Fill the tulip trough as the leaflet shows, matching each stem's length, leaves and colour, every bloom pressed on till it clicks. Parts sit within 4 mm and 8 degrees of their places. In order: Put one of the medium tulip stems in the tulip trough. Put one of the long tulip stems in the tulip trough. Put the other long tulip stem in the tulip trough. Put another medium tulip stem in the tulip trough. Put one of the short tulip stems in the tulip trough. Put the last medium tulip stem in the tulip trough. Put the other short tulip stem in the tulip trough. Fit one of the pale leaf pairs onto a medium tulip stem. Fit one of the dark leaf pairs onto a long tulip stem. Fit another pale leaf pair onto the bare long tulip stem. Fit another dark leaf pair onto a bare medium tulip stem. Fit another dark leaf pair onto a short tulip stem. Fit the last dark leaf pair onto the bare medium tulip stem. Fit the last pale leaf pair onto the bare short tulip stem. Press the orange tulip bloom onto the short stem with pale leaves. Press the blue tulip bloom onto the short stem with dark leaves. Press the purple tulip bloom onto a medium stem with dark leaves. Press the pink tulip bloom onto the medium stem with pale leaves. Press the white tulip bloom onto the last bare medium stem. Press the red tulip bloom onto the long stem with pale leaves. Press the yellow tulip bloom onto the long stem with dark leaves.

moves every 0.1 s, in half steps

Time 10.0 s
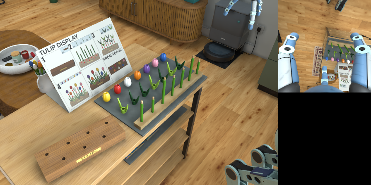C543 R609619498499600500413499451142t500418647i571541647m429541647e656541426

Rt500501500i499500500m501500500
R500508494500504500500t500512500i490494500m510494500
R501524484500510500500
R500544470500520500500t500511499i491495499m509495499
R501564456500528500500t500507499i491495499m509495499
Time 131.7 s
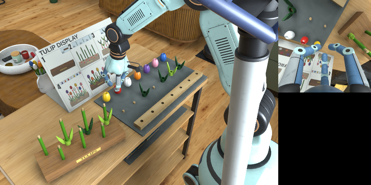C543 R473668444488599502425492434024t500480647i517510647m483510647e538553403

R565534576502536500500
R567536576502536500500
R567536576502536498500
R563536574502534498500
R554536564502528500500
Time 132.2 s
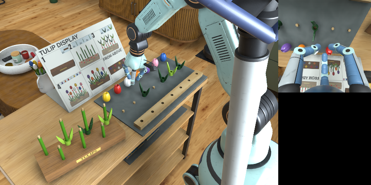C543 R491678465489599507408493462024t500480647i517510647m483510647e540556413

R545534549502522500500
R528526532
R511516513
R502508504
R500504500
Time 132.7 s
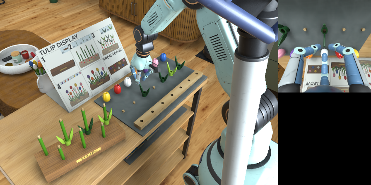C543 R496683471490599508405493468024t500480647i517510647m483510647e540559418

hold
hold
hold
R502512500500502500500
R504526498500502498500t500501499i498499499m501499499
R504534496t500501500i499499500m501499500
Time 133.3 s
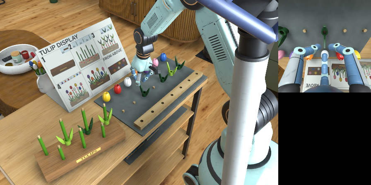C543 R496686471491599509405494469024t500480647i517510647m483510646e539560419

R504536496t500504500i497498500m503498500
R504530496t500503499i496498498m503498499
R502520498t500503500i498499500m503499500
R500510498t500502499i496498499m503498499
R500504500t500499501i501501501m499501501
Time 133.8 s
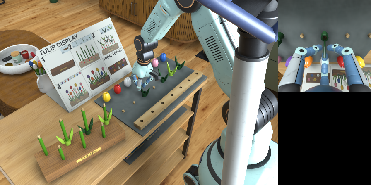C543 R497693470491599509405494469016t500484646i514508646m486508646e536563422

Rt500503499i496498498m503498498
Rt500503501i497498501m503499501
Rt500504501m503498501
Rt500503501m502499501
Rt500505500i496497500m504498500
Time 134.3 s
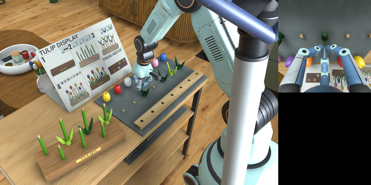C543 R497693470491599509405494469008t500488647i510506647m489506647e536563422

Rt500506500i495497500m505497500
Rt500501499i499499499
Rt500500499
Rt500505497i494495496m504497497
Rt500508497i491494496m505497496
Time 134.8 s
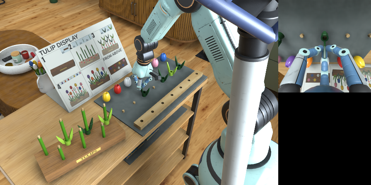C543 R497693470491599509405494469003t500490647i509505647m493504647e536563422

hold
hold
Rm505497497
hold
R500498500
R500488500
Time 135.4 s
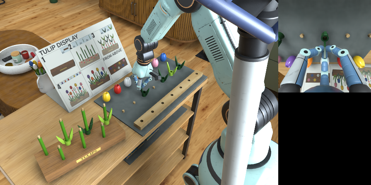C543 R497693470491599509405494469003t500490647i508506647m493504646e536563422

R500474500
R500458500
R496442498i493493495
R485426485500498500500
R472416468500492500500
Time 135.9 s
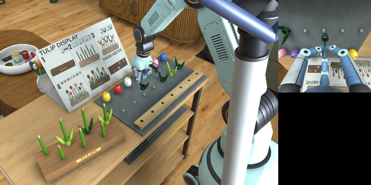C543 R496679469490599509405494469002t500490647i508506647m493504646e541557415

R457426449498484500500
R444440434498476498500
R437454428498470498500
R433462426498470500500
R433466426498470500500i494492496m505498498
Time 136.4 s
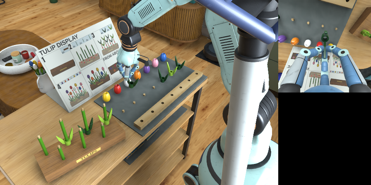C543 R483664453490599507413495451002t500490647i508506647m493504646e543551403

R433466424498468498500
R431464423498468500500
R433464426498468500500
R433464426498470500500
R433466426498470500500
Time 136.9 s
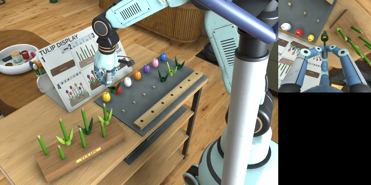C543 R463653430490599503434495425002t500490647i509506647m493504646e539550397

R433466424500468500500
R433464424500468500500
R433464424498470500500
R431464423498470498500
R433466426498470498500
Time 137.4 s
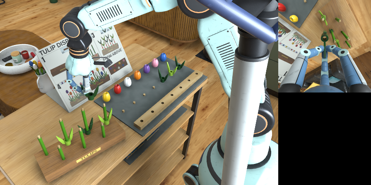C543 R445643408491600500458496409002t500490647i509505647m493504646e531553392

R433466424500468500500
R433464424500468500500
R431464423500470500500
R431466423498470500500
R431466423498468500500m503498498
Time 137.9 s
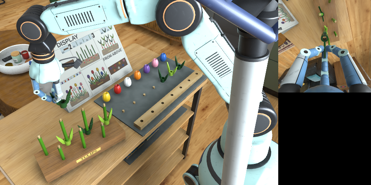C543 R426633387493600498486497401002t500490647i509505647m493504646e517562385

R431468423500468500500
R433478426500470500500
R444506436500478500500
R457538451500486500500
R476568474
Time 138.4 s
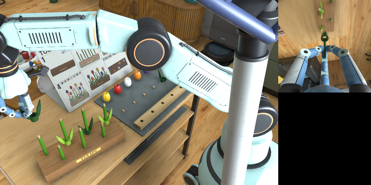C543 R411632369494600497510497401003t500490647i509505647m493504646e501579376

R491582491
R500570500
R500548500
R500528500
R500518500
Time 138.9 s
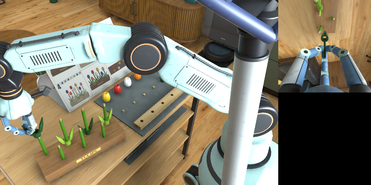C543 R410648367494600496510497401003t500490647i509505647m493504646e500581376

hold
hold
hold
R500500500500498500500
hold
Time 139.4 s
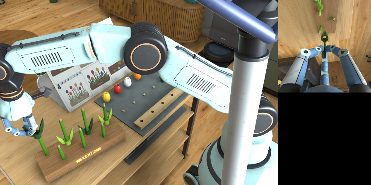C543 R410649367494600496511497401003t500490647i509505647m493504646e500580376

hold
R493508514498500500500
R486516525498500498500
R486522525498500498500
R491524515
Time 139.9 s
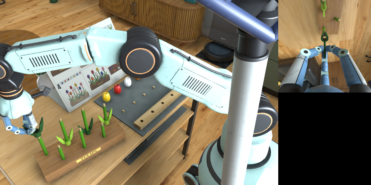C543 R407652371495600495511496401003t500490647i509505647m493504646e497585378

R498524506
R500526502
R500532502
R500542500
R500560500
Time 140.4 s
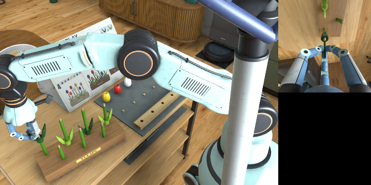C543 R407661372495600495511495401003t500490647i509505647m493504646e496587378

R502576500
R502580500
R500574500
R500554500
R500534498t501505498i495494497m502499499
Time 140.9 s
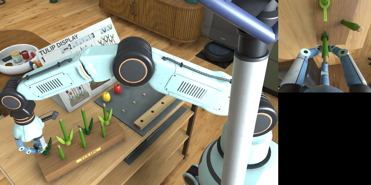C543 R407681372495600495511495401003t500490647i509505647m493504646e493592379

R500514500500500500500t500502499i498498499m501500500
R500504500t500499500i501501500m499501500
Rt500497500i503502500m497502500
Rt500495500i505502500m495502500
Rt500491499i508503499m493504500
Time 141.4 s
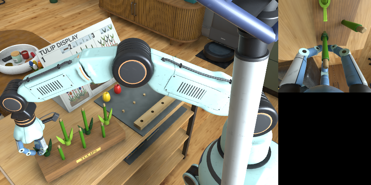C543 R407682372495600495511495401010t500486647i512508648m490506646e493593379

Rt500494499i505502499m494503500
hold
hold
Rt500501500
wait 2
R500482500t500498500i501501500m498501500
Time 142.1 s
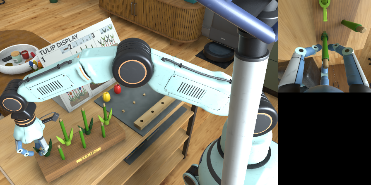C543 R407682372495600495511495401020t500482646i516509647m485509646e493593379

R500460500
R500434500
R500414500
R500402500
R500396502
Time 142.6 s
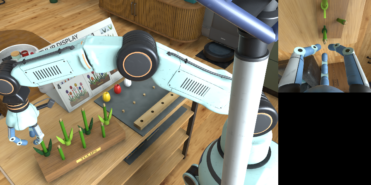C543 R407663372495600495511495401023t500480646i517510647m483510646e496587378

R507406508
R519418521
R537446542500508500500
R554478560500518500500
R568500571498524502500
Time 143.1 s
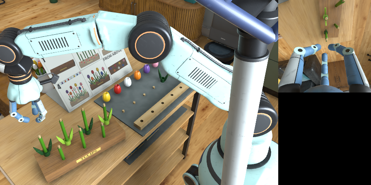C543 R415645381494600495505496400023t500480646i517510647m483510646e505574383

R571516575498524502500
R571522575500524500500
R569522577500526500500
R569522577500526502500
R571524577500524502500
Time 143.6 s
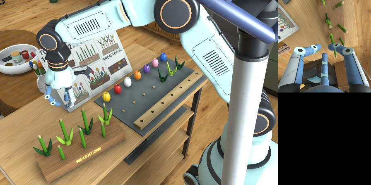C543 R433650402491599496481494402023t500480646i517510647m483510646e521560392

R571522577500524500500
R569522575500524500500
R571524575502526502500
R571524577502526502500
R569522575500524500500
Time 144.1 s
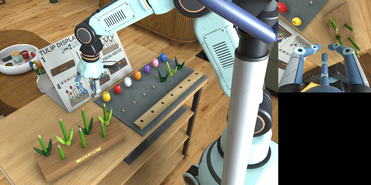C543 R453657423488599498458493409023t500480647i517510647m483510646e532554398

R569522575500524500500
R569522575502524502500
R569522575502526502500
R571524577502526500500
R571524577502524500500
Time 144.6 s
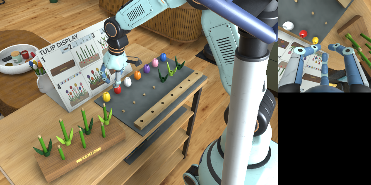C543 R472663444486599501438492422023t500480646i517510647m483510646e539552403

R571524577502524502500
R569524575502526502500
R569522575502526500500
R569522575502524500500
R569524575502524500500
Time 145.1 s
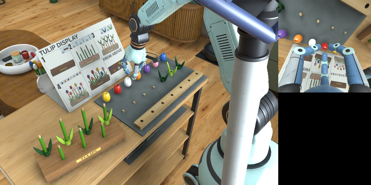C543 R491670465485599505422491438023t500480647i517510647m483510646e544553411

R569524575502526500500
R569522575502526502500
R569522575504524502500
R569524575504524500500
R565524572502524500500
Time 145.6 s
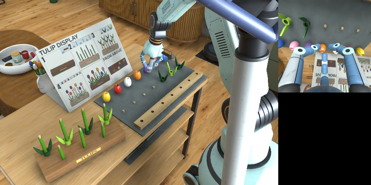C543 R510676487485598510410490458023t500480647i517510647m483510646e547558421

R558526564502520500500
R547526549502512500500
R528522528502506500500
R511516513
hold
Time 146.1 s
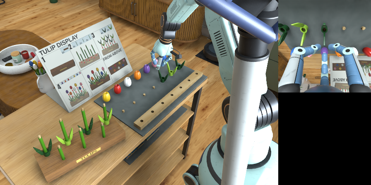C543 R520682498485598512406490468023t500480647i517510647m483510646e549563430

R500502500
hold
hold
hold
R500514500500500498500
R502528498500502498500t500501500i499499500m501499500
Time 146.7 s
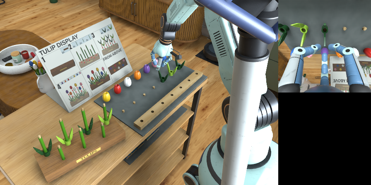C543 R520684498486598513406491468023t500480647i517510647m483510646e549563430

R504536496i500499500m501500500
R504536496t500504500i497498500m503498500
R504530496t500503499i495497498m504498498
R502522496t500503500i498499500m502499500
Rt500503499i496498498m504498498
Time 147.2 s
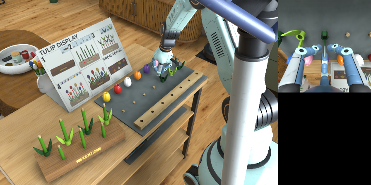C543 R521692497486598513405491469016t500484646i513508646m486508646e548567434

R500502500t500499501i501501501m498501501
Rt500502499i496498499m503498499
Rt500503501i498499501m502499501
Ri497498501
Rt500504501i497498501m502499501
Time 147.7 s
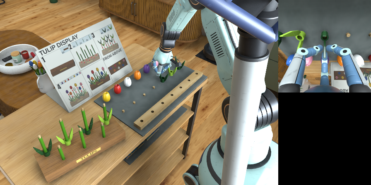C543 R521693497486598513405491469010t500487647i511506646m488507646e548567434

Rt500505500i496498500m503498500
Rt500506500i495497500m504498501
Rt500500499i499499499m504498500
Rm504497500
Rt500505498i495496497m503498498
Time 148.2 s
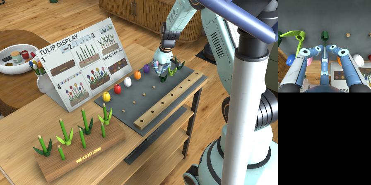C543 R521693497486598513405491469005t500489647i509506647m492505647e548567434

Rt500509497i491494496m505497497
hold
Rt500507497i493495496
Ri494494496m504497497
hold
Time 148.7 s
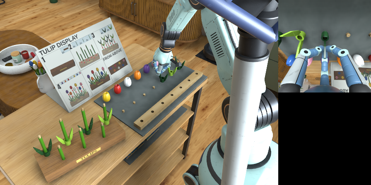C543 R521693497486598513405491469003t500491647i508506647m493505647e548567434

hold
R500488500
R498476498
R491464485500498500500
R482456467500492500500
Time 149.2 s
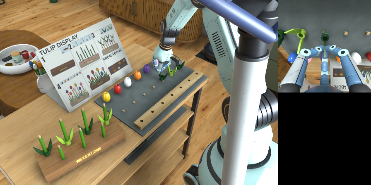C543 R521689497486598513405491469003t500491647i508506647m493504646e548564431

R468456442500482500500
R455464421498472500500
R450470413498466498500
R448474410498466498500i493492496
R448474408498466500500
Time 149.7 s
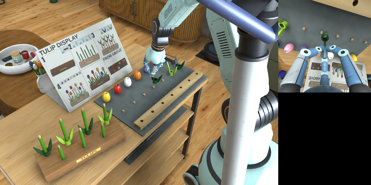C543 R508678475485598509417492445002t500491647i508506647m493504646e547554416

R448474408498464500500
R448476408498464498500
R448476406498464498500
R448474408498466500500
R448474408498466500500
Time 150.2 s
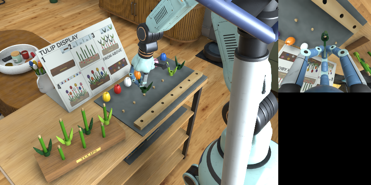C543 R495671449484599504439493421002t500491647i508506648m493504646e548548403

R446474408498464498500
R446476408498464498500
R446476410498466500500
R446476408498466500500
R446474406498466500500
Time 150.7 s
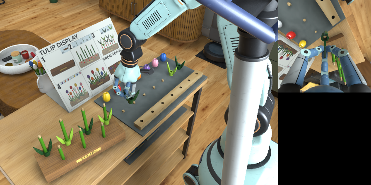C543 R482665426485599499465494407002t500491647i508506648m493504646e548546394

R446474408498464498500
R446474408498464498500
R446476408498466500500
R448478412498468500500i494491495m503498498
R449480417498468500500
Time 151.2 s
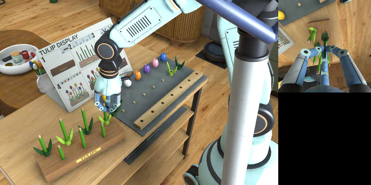C543 R466657398488599495500494400002t500491647i508506648m493504646e544546389

R462490435498478500500
R473498456498488500500
R485504477
R495508490500498502500
R498506498
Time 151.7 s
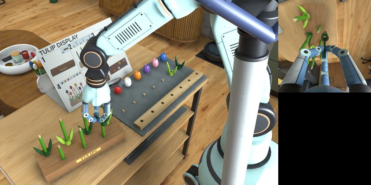C543 R460657387489599493511494401002t500490647i508505648m493504646e540548387

R500502500
hold
hold
hold
R493506512498500498500
R486510523498498498500
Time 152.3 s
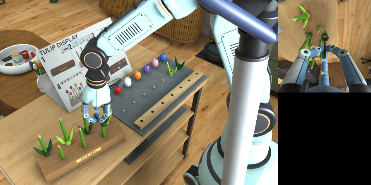C543 R460657388489599492512494401002t500490647i508505648m493504646e539548388

R484514527500496498500
R487516521500496498500
R493520512
R498524504
R500524502
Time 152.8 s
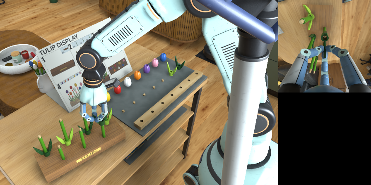C543 R457663392491599492514493401002t500490647i508505648m493504646e534551390

R502528500t501507497i493492495m502498499
R502542498
R502554498
R500558500
R500558500
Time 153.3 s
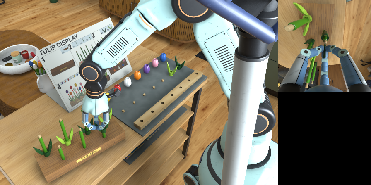C543 R457675392491599492514493401003t500490648i508506647m492504646e528555391

R502544500
R502528500t501506497i495494496m502498499
R500514500t500502499i498498499m501499500
Rt500499500i501501500m499501500
Rt500497500i503501500m497502500
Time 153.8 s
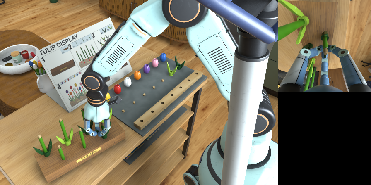C543 R457682392491599492514493401004t500490648i509506648m492504647e524558391

Rt500495500i505502500m495503500
Rt500494499i506502499m495503500
Rt500496499i504501499
Rt500499499i501500499
hold
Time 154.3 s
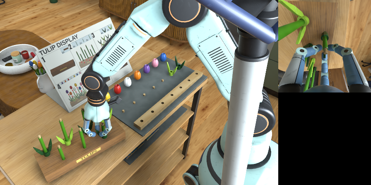C543 R457682392491599492514493401016t500484647i514508647m487508647e524558391

hold
R500480500t500496500i504502500m496502500
R500458500i504502500
R502432500m497502500
R504416506
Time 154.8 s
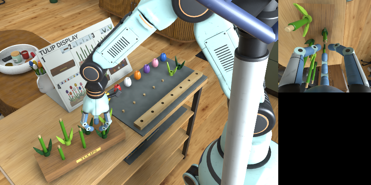C543 R457673393491599492514493401023t500480647i517510646m483509647e529554390

R515420523500504498500
R529438544500510498500
R546466567500518500500
R557490584500524500500
R560506590500528500500
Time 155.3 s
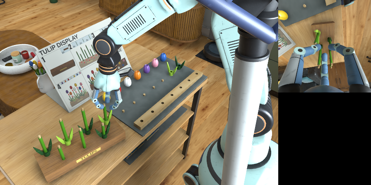C543 R468660409489599493498493400024t500480647i518510647m483510647e542548392

R560512590500530500500
R560514588500528500500
R560514588502528500500
R560514588502528498500
R560514588502528498500
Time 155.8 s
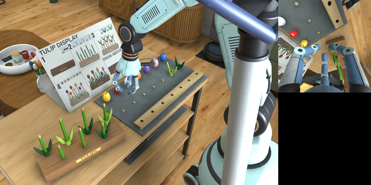C543 R485663434487599496472492404024t500480647i518510647m483510647e548547397

R560516590502530500500
R562514590502530500500
R562514590502528498500
R560514590502528498500
R560516590500528500500
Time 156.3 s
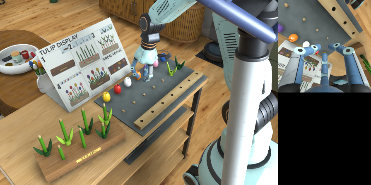C543 R501667459486599500447492416024t500480647i518510647m483510647e549549405

R560514590502528500500
R560514588502528498500
R560514588502530498500
R558514590502530500500
R558514590502528500500
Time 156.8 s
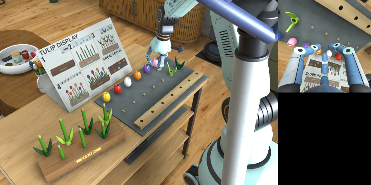C543 R517671484486599503426492433024t500480647i518510647m483510647e551554417

R560514590502528500500
R560514590502528500500
R560514588502530498500
R558514588502530498500
R558516588502528500500
